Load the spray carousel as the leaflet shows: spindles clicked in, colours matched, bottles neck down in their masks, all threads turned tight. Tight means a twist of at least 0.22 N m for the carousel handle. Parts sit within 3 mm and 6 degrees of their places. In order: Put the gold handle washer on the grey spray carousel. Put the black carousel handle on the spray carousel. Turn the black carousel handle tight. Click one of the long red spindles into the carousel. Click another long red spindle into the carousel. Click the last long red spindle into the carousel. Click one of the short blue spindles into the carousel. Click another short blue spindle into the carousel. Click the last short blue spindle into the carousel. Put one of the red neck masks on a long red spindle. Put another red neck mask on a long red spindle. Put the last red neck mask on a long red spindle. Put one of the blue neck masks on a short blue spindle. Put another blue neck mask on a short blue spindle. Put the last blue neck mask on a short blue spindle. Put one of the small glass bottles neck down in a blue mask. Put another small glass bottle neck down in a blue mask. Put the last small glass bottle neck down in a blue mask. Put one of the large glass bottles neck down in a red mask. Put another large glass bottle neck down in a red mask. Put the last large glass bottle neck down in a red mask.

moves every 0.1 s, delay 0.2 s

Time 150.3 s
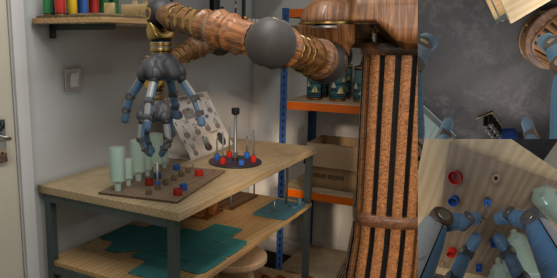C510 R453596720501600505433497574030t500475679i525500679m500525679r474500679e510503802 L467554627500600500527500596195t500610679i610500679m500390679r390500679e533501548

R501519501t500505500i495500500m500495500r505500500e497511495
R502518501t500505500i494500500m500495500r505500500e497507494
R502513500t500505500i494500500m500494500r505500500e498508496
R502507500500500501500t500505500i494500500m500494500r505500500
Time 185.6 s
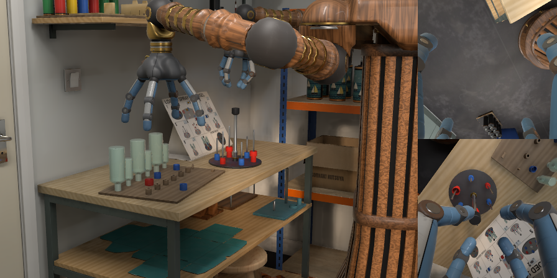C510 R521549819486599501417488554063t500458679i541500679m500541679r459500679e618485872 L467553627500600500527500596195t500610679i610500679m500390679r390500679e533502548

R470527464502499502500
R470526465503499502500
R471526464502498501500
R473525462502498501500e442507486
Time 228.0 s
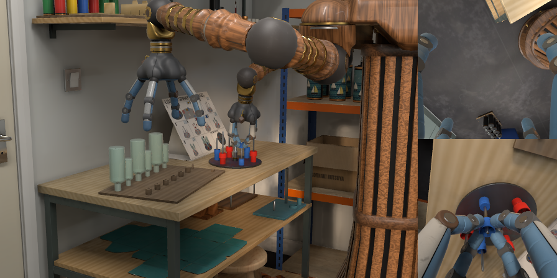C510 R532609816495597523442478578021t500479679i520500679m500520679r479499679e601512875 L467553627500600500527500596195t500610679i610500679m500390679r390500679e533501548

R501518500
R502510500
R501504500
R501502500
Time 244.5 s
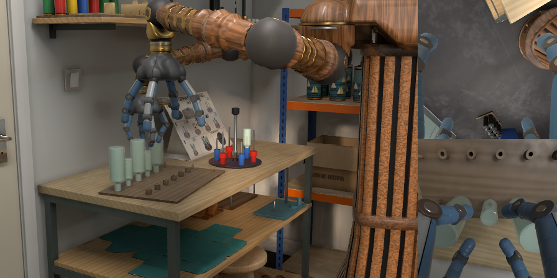C510 R439595767502600505409504460068t500456679i544500679m500544679r456500679e522509826 L467554627500600500527500596195t500610679i610500679m500390679r390500679e533501548

R501504500
R501509501
R502513501
R502517500e497509496
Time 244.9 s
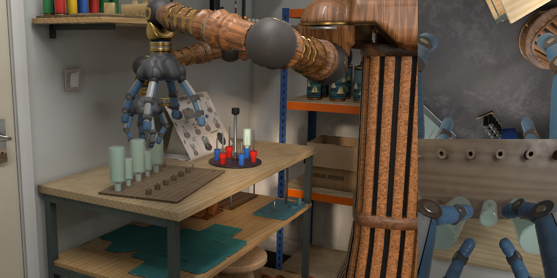C510 R439597767502600505409504460068t500456679i544500679m500544679r456500679e521511826 L467554627500600500527500596195t500610679i610500679m500390679r390500679e533501548

R501518500
R501516500
R502513501
R502508501
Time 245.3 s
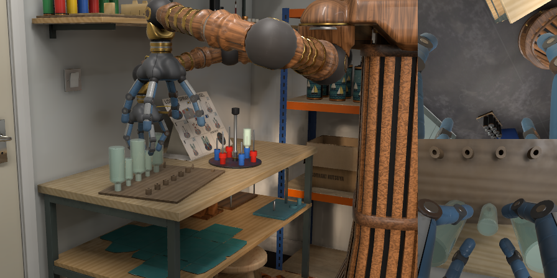C510 R439605767502600505409504460068t500456679i544500679m500544679r456500679e521514825 L467554627500600500527500596195t500610679i610500679m500390679r390500679e533501548

hold
R501500501
hold
hold
hold
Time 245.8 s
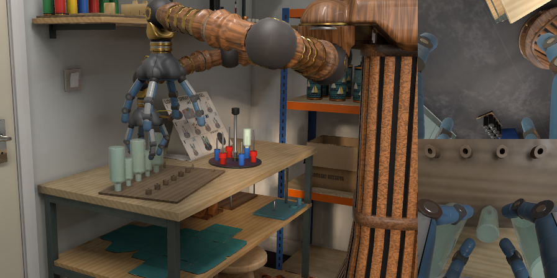C510 R439607767502600505409504460068t500456679i544500679m500544679r456500679e521516825 L467554627500600500527500596195t500610679i610500679m500390679r390500679e533501548

Rt500505500i494500500m500495500r505500500
Rt500511500i489500500m500489500r511500500
Rt500512500i488500500m500488500r511500500
Rt500512500i487500500m500488500r512500500
Rt500512500i487500500m500488500r512500500
Rt500512500i487500500m500488500r512500500
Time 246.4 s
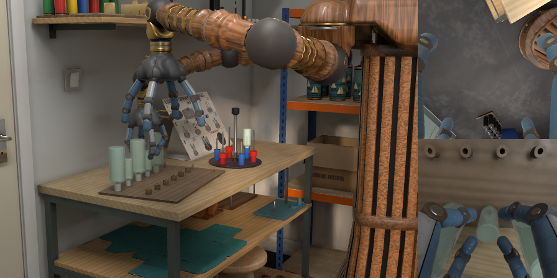C510 R439607767502600505409504460047t500467679i534500679m500534679r466500679e521516825 L467554627500600500527500596195t500610679i610500679m500390679r390500679e533501548

Rt500502499i496500498m500496498r503500498
Rt500504497i492500495m500492495r507500496
Rt500508495i487500492m500486492r512500493
R501500500t500510495i486500493m500486493r513500494
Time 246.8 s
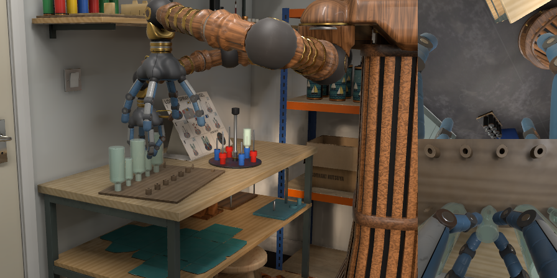C510 R439607767502600505409504460032t500475679i526500680m500527680r473500679e521516825 L467554627500600500527500596195t500610679i610500679m500390679r390500679e533501548

Rt500509495
Rt500507496i489500494m500489494r510500495
Rt500505498i491500496m500491496r507500497
hold
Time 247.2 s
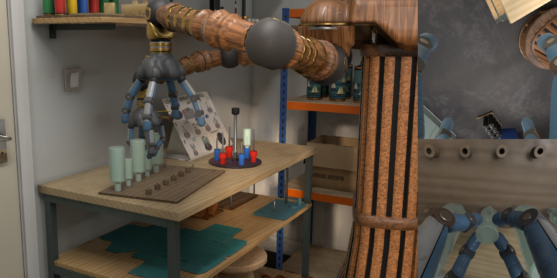C510 R439608767502600505409504460030t500476678i525500678m500526678r475500678e521516825 L467554627500600500527500596195t500610679i610500679m500390679r390500679e533501548

Rt500506497m501491496
R502500501r508501496
hold
R501500500
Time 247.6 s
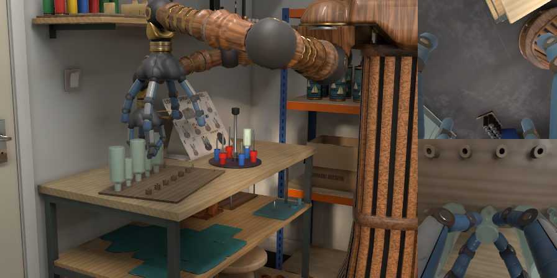C510 R439608767502600505409504460031t500475678i525500679m500526678r474500678e521516825 L467554627500600500527500596195t500610679i610500679m500390679r390500679e533501548

hold
hold
hold
R502496501
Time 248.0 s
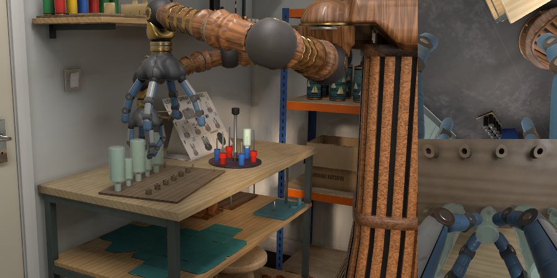C510 R439608767502600505409504460031t500475678i525500679m500526678r475500678e521516825 L467554627500600500527500596195t500610679i610500679m500390679r390500679e533501548

R502491501
R501482501e499489498
R501473500
R502465500t500507497i489501495m500489495r509499496
R504461501500501500500t500508496i488501494m500488494r510499495
